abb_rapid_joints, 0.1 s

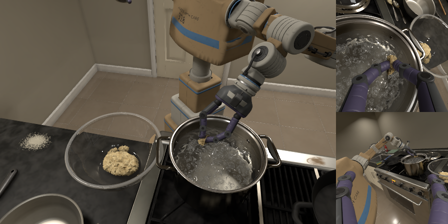R joints 66 54 -32 130 -37 29 -151, 288 -69 425, -6 100 -7, 95 4 -32, 126, tips 0 -74 146, 0 74 147. L joints 138 88 -115 103 -71 -3 -134, 442 538 230, 66 -2 -75, 38 -85 37, 2, tips 0 9 147, 0 -9 147. Torso joints 548. Camera 734 814 680, -39 -62 -68, -84 54 -1
T_ROB_R: MoveAbsJ [66.3,53.9,-32.4,129.8,-36.8,29.2,-151.2], vmax, fine, tool0;
T_ROB_R: g_MoveTo 126.1;
T_ROB_R: Set_thumb [0.0,-74.4,146.1];
T_ROB_R: Set_index [0.0,73.6,146.7];
T_ROB_L: MoveAbsJ [138.0,88.5,-114.7,103.4,-71.2,-2.9,-133.8], vmax, fine, tool0;
T_ROB_L: g_MoveTo 1.7;
T_ROB_L: Set_thumb [0.0,9.1,146.9];
T_ROB_L: Set_index [0.0,-9.3,147.3];
Set_torso [548.3];

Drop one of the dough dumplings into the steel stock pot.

T_ROB_R: MoveAbsJ [66.3,53.9,-32.5,129.7,-36.8,29.2,-151.3], vmax, fine, tool0;
T_ROB_L: MoveAbsJ [136.6,96.9,-114.1,104.0,-69.2,-5.4,-140.3], vmax, fine, tool0;
T_ROB_L: g_MoveTo 0.0;
T_ROB_L: Set_thumb [0.0,6.1,145.1];
T_ROB_L: Set_index [0.0,-5.1,145.5];
